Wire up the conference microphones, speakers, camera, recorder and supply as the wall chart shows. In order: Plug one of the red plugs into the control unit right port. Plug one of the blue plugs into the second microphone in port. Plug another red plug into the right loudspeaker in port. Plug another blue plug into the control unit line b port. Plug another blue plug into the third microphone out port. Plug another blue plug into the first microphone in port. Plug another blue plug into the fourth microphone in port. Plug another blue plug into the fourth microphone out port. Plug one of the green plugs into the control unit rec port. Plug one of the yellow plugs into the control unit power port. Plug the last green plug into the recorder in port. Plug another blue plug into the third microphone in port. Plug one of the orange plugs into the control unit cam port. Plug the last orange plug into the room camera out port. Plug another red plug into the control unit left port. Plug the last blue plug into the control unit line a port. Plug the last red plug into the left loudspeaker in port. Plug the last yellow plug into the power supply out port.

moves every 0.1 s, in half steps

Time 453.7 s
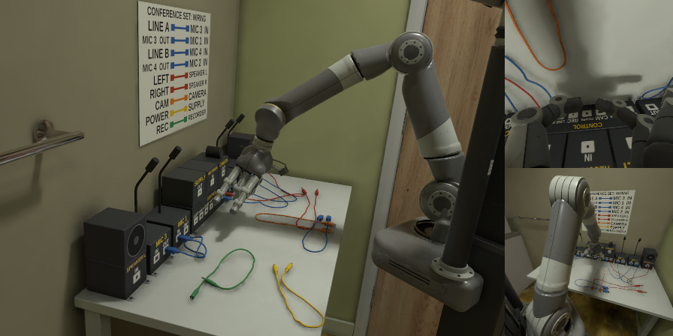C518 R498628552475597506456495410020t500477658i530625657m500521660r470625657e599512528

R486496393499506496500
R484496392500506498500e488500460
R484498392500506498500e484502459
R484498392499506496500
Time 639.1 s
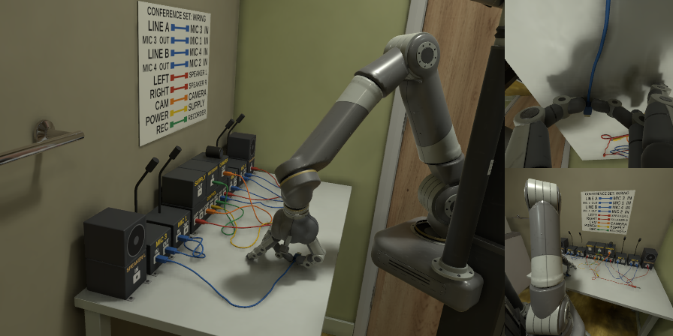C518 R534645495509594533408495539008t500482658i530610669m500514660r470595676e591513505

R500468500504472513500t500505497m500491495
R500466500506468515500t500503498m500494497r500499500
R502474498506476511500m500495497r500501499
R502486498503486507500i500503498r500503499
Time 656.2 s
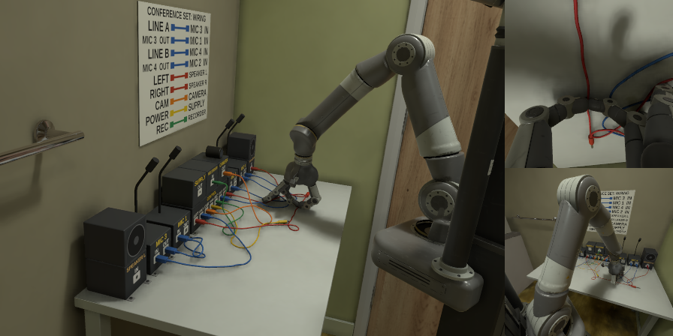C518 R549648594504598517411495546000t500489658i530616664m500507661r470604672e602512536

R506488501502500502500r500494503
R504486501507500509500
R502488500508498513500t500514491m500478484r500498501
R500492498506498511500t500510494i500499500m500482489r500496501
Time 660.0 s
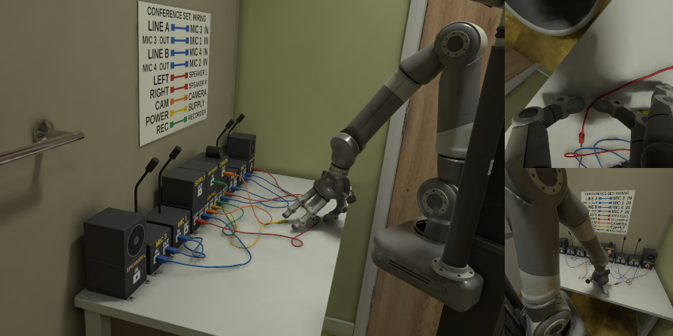C518 R564648565485598513409491459015t500480658i530616664m500519660r470621660e624504517

Rt500499500i500505496m500500501
Ri500505496m500499500
Ri500505496r500504496
Ri500504496r500505496
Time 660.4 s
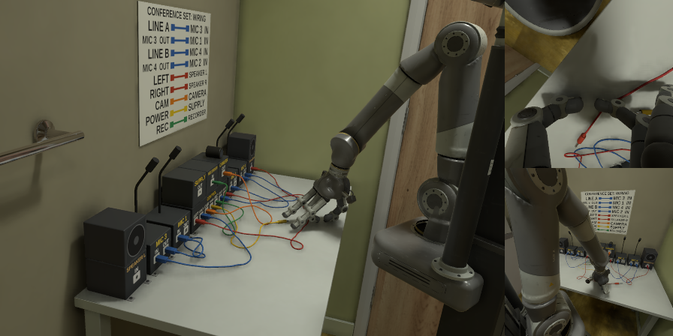C518 R564648565485598513409491459017t500479658i530621660m500519660r470620661e624504517

R498496502
R497490504i500504496
R495482505i500503497r500501499
R495470505
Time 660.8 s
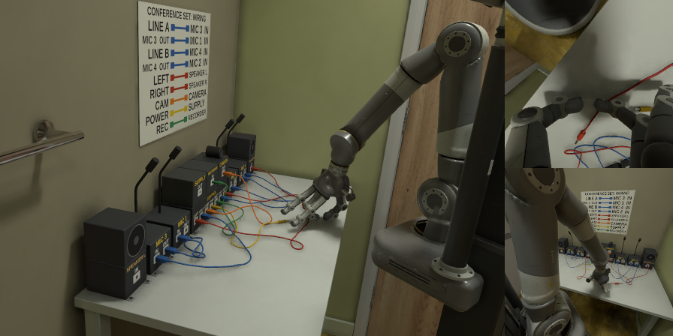C518 R563645566485598513409491459017t500479658i530621661m500519660r470625657e625504516

R493458507
R493454505i500503497
R495456503
R497464504i500503497
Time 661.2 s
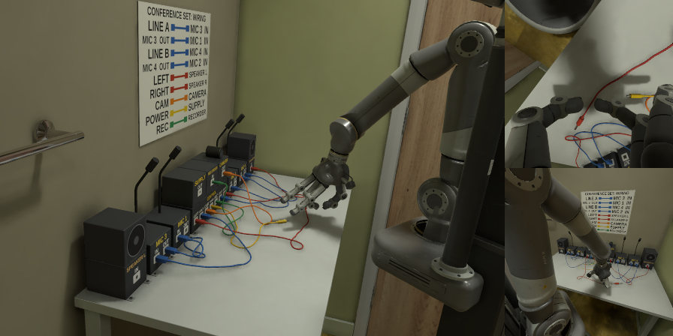C518 R562636567485598513409491459017t500479658i530619662m500519660r470625657e630503510

R500478502i500503497
R500492500i500503497
Ri500503497
Ri500503497
hold
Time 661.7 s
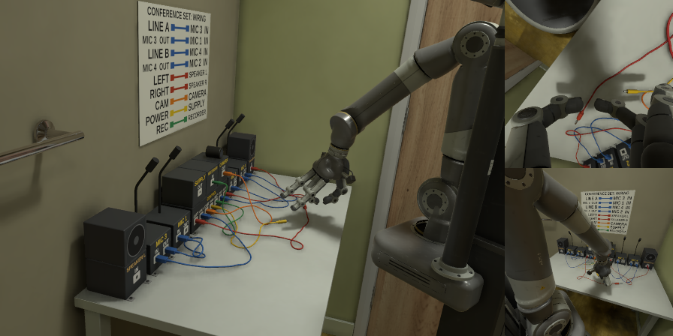C518 R562633567485598513409491459017t500479658i530616664m500519660r470625657e631503508

Ri500505496
R500500502500502500500t500498500m500502500
R497500506
R494498513500506498500i500505496
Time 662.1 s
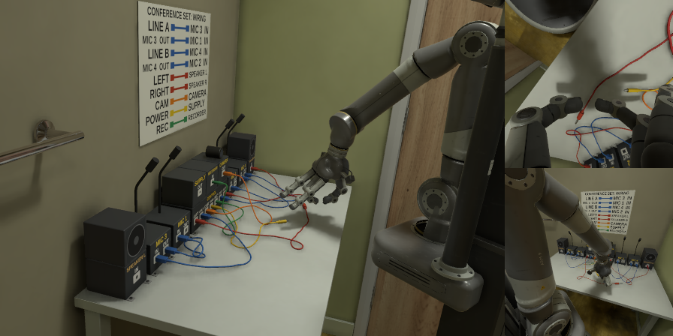C518 R562633568485598513408492461020t500478658i530620661m500520660r470625657e631503508

R492498525500512498500i500505496
R486500538501518496500
R480498554501526496500
R477496561501530496500i500502498
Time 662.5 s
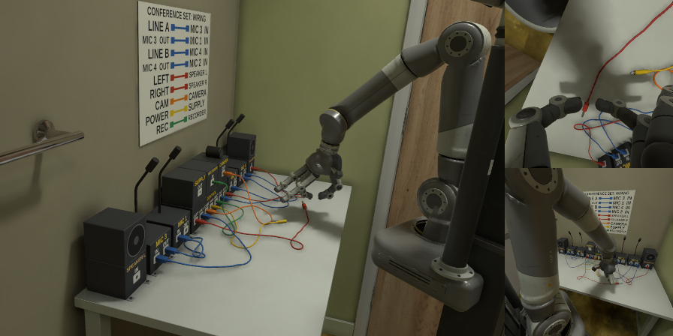C518 R558632578490598515403494476020t500477658i530623659m500521660r470625657e625504515

R478496564503530494500
R482498556503526494500
R484498542503520496500
R490496529502514498500
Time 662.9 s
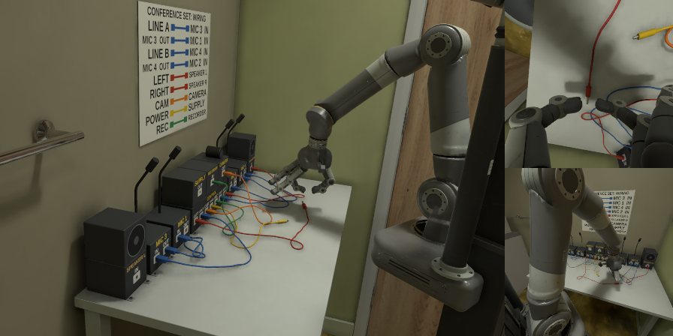C518 R554632589497598517400498495021t500477658i530623659m500521660r470625657e618506525

R494498515
R497500506500502500500
R500500502
hold
hold
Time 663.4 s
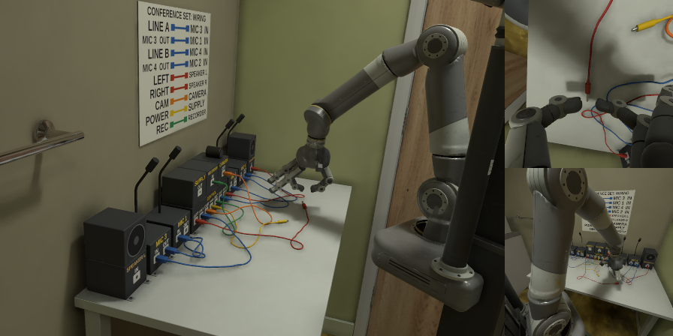C518 R554632591498598518400498497021t500477658i530623659m500521660r470625657e617506527

R500502500
R500508498
R500518498500498500500
R498528498500496500500
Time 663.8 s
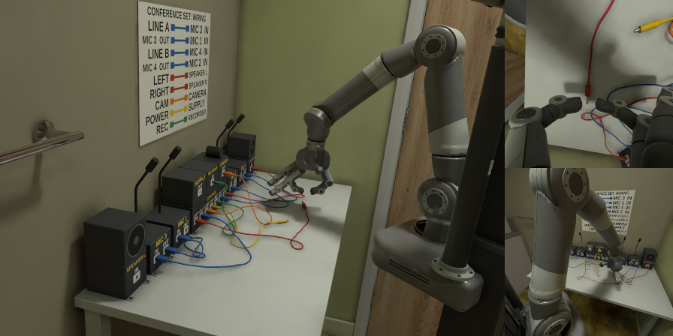C518 R554635590497598518400498496021t500477658i530623659m500521660r470625657e616506528

R499538496500494500500
R501544494
R501542496500498500500
R500536500500498500500
